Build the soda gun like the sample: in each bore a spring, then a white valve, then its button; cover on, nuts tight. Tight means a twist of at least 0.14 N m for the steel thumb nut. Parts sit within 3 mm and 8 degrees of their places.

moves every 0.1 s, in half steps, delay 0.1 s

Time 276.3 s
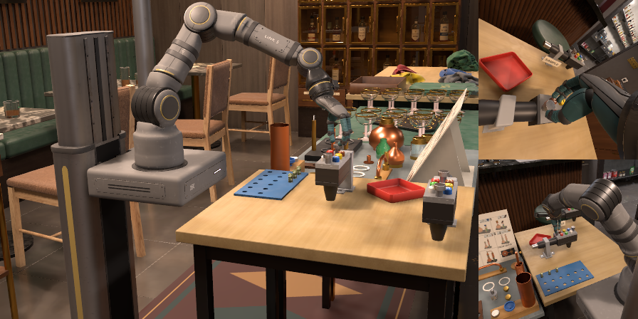C515 R561584620499600501567502425025t512520604i520558605m505558605e473506657

R500498500501378498500
R502494497500394496500
R502492497501402498500
R503494495501404498500
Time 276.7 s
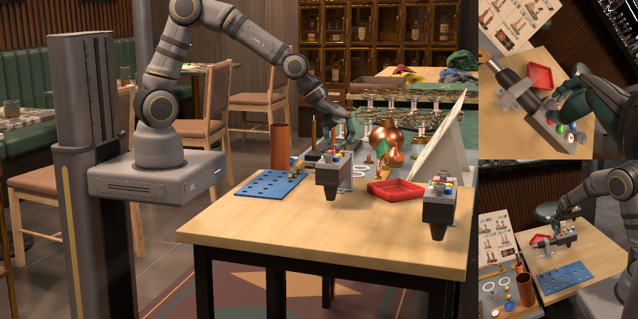C515 R561584620499600499598501482025t512520604i520558605m505558605e468500638

R502494497503402499500
R504496498504392498500
R503496499505378499500
R504500500505364499500
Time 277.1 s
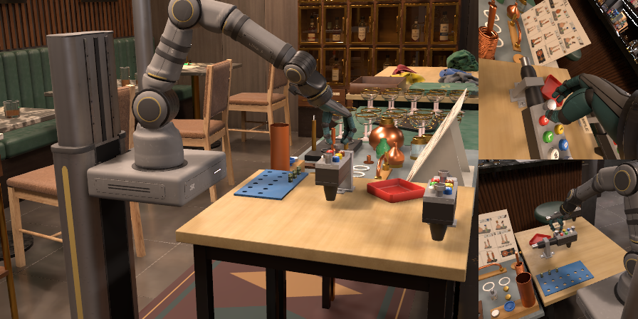C515 R561584620499600498592502540025t512520604i520558605m505558605e471502628

R503502499505356499500e584562440
R502504497504354500500t501505500i500496500m500495500
R500506496503354499500
R499508495503372499500i500495500m500495500
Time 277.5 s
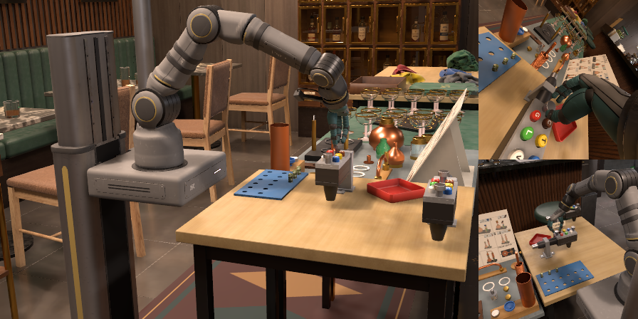C515 R561584620500600500532501595019t513523604i520555605m505555605e486513619

R498508496503402499500t500504500i500495500m500495500
R498506499502456501500t500498500i500495500m500495500
R498504499499518502500t500501499i500499499m500499499
R498506499499570502500t500506498i500498498m500498498
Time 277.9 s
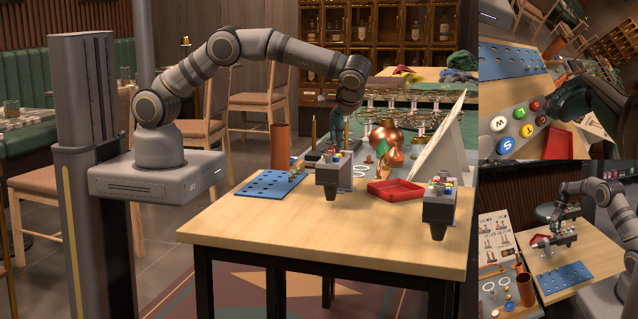C515 R561585620500600500495500600016t513523604i520552606m505552606e493522616

R499504497500606500500t500512497i499497499m500497498
R498502499500624500500t501511497i499496499
R498502499500632500500
R498502499499634502500
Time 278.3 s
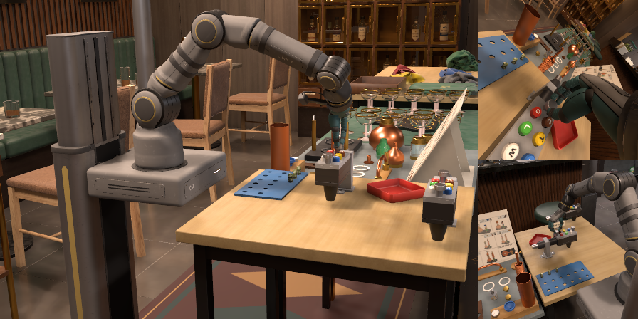C515 R561585620500600500555500584015t512525604i520552605m506552605e481509620

R498504499500634500500t502510498
R498502499500628500500
R498504499500620500500
R498504499500610500500
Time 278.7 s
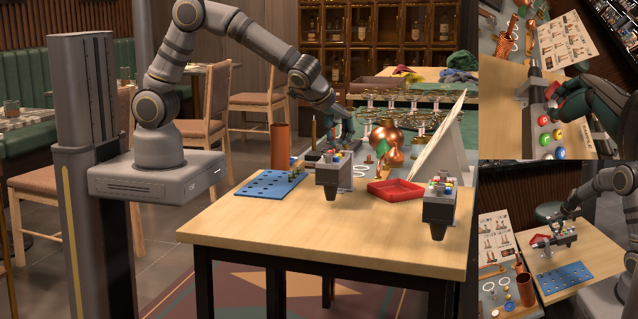C515 R561585620499600500596501526015t512526604i520553605m506553605e471502629

R498504499500604500500
R500504500501600498500
R500504500501600498500e509510600
R501504498500608500500
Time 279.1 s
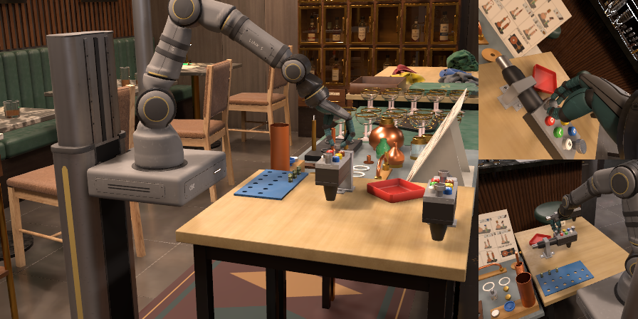C515 R561585620499600501595501470015t512526604i520553605m506553605e469501641

R501502498498620499500
R501500498497630498500
R501500498495634497500
R501500498497634498500
